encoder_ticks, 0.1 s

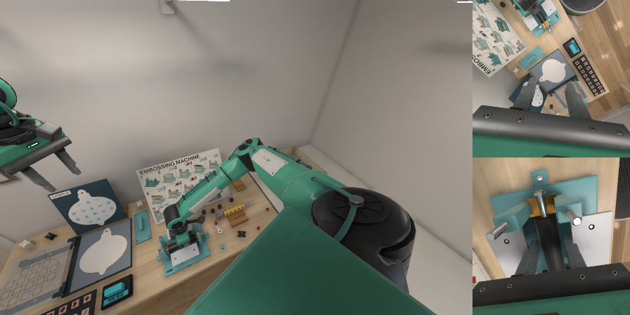R joints 67 28 -111 92 66 -61 3, 507 -115 57, -1 0 -100, -95 31 1, 40. L joints 108 23 -94 89 -73 93 -89, 605 61 534, 0 0 -100, -44 90 0, 47. Torso joints 861. Base. Camera 118 -58 840, 54 -52 -66, -69 -73 0
2811,2362,787,3097,2794,1353,2082,40,3281,2311,974,3056,1214,3108,1039,47,861,0,0,2048

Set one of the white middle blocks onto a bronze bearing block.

2835,2370,786,3123,2802,1337,2098,40,3280,2311,974,3056,1213,3108,1040,47,861,0,0,2048
